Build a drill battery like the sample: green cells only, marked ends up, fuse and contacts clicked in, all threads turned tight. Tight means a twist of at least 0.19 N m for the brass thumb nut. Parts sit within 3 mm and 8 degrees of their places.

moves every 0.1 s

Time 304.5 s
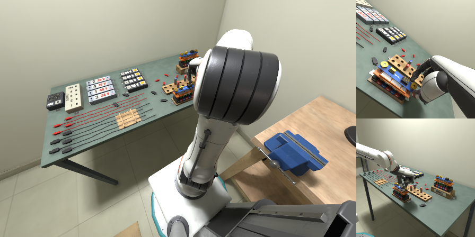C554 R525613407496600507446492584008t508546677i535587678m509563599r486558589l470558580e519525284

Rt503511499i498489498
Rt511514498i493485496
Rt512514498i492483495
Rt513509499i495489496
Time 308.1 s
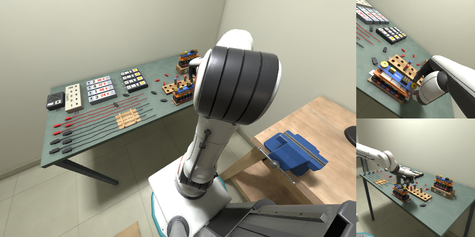C554 R525613407496600507446492584013t520542676i524590678m509563599r486558589l470558580e519525284

Rt484506500i514494500
Rt486509500i512492500
Rt495510499i505491499
Rt505512499i497489498
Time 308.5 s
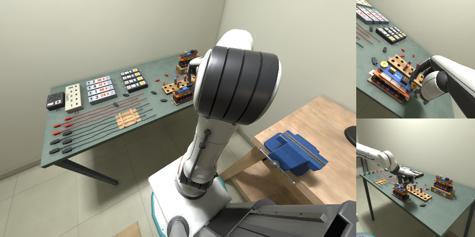C554 R526613408496600507446492584001t503551676i540584678m509563599r486558589l470558580e519525284

Rt512514498i493484495
Rt514509499i493487496
hold
Rt513508499i494489496
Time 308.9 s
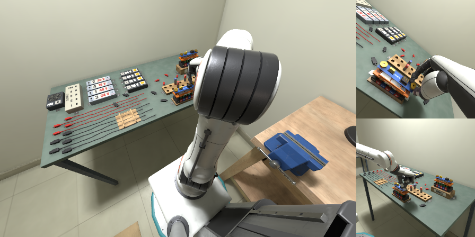C554 R526613408496600507446492584000t507553676i536581678m509563599r486558589l470558580e519525284

Rt513510498
Rt514511497i494488495
Rt515512496i494488495
Rt515513495i494487494
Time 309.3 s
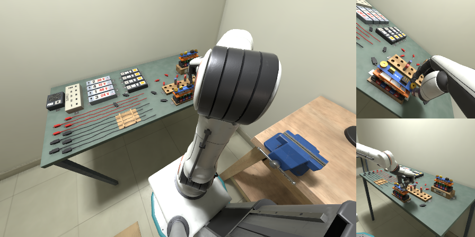C554 R526613408496600507446492584003t512549677i531584679m509563599r486558589l470558580e519525284

Rt514514495i495486494
Ri496485495
Rt505499500i496501500
Rt503497500i498503500
